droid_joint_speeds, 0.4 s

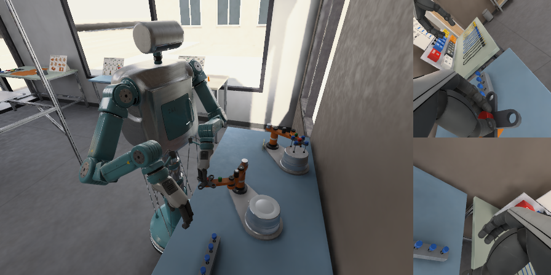R joints 14 43 3 117 33 -90 26, 450 -394 314, 0 0 -100, 98 -20 0, 59, tips 15 10 124, 21 84 125, 4 84 126. L joints 35 3 -65 99 23 -69 8, 356 -126 206, 9 -1 -100, -45 89 -5, 11, tips 15 -32 124, 21 -55 124, 4 -61 125. Torso joints 459. Base. Camera 761 -677 852, -49 70 -53, 83 56 -3

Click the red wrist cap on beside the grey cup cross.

[0.00, 0.00, 0.00, 0.01, 0.00, 0.00, 0.00, 0.38, 0.000, 0.000, 0.000, 0.000, 0.000, 0.000, 0.000, 0.000, 0.000, 0.02, 0.00, 0.02, 0.05, 0.02, -0.07, 0.01, 1.00, 0.000, 0.000, 0.000, 0.000, 0.000, 0.000, -0.002, 0.000, -0.003, 0.000, 0.000, 0.000, 0.000]
